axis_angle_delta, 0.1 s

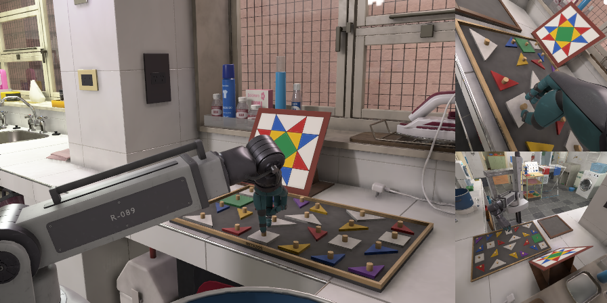R 502 -312 912, 0 0 -100, 97 26 0, 22, tips 16 28 122, 23 66 123, 6 66 123, -9 32 78, -19 32 71. Base. Camera -388 -659 1307, 87 44 -21, 44 -90 -3

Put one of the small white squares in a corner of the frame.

position: 0.0 0.0 -1.0; rotation: -0.91 -0.31 -0.27 0.1; gripper: 1.5; thumb: -0.1 0.5 0.0; index: 0.0 -0.5 -0.1; middle: 0.0 -0.4 0.0; ring: 0.0 0.0 0.0; little: 0.1 0.0 0.0
